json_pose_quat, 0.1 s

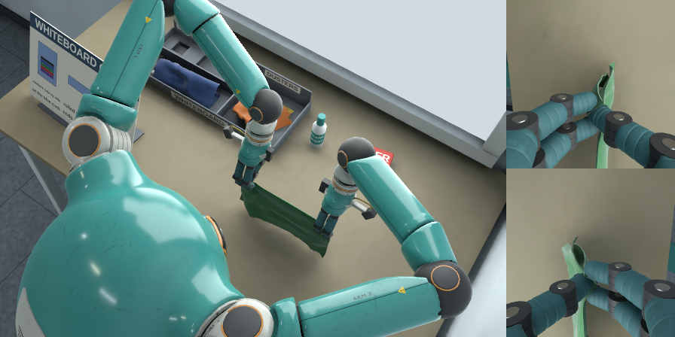R 407 -106 147, -22 -8 -97, -93 -28 24, 0, tips 0 -7 144, 12 3 145, -12 3 146. L 344 98 146, -21 -6 -98, 93 29 -22, 0, tips 0 8 145, 12 -3 146, -12 -1 146. Base. Camera -79 -410 1264, 34 40 -85, 79 -62 3
{"right": {"position": [0.407, -0.106, 0.147], "rotation": [0.099, 0.799, -0.590, -0.065], "gripper": 0.000, "thumb": [0.000, -0.007, 0.144], "index": [0.012, 0.003, 0.145], "middle": [-0.012, 0.003, 0.146]}, "left": {"position": [0.344, 0.098, 0.146], "rotation": [0.067, -0.590, -0.800, 0.087], "gripper": 0.000, "thumb": [0.000, 0.008, 0.145], "index": [0.012, -0.003, 0.146], "middle": [-0.012, -0.001, 0.146]}, "base": [0.000, 0.000, 0.000]}

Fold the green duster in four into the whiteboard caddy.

{"right": {"position": [0.387, -0.110, 0.149], "rotation": [0.124, 0.790, -0.594, -0.083], "thumb": [0.000, 0.015, 0.131], "index": [0.012, -0.014, 0.136], "middle": [-0.012, -0.014, 0.136]}, "left": {"position": [0.326, 0.097, 0.148], "rotation": [0.089, -0.594, -0.791, 0.113], "thumb": [0.000, -0.017, 0.130], "index": [0.012, 0.015, 0.136], "middle": [-0.012, 0.018, 0.135]}}
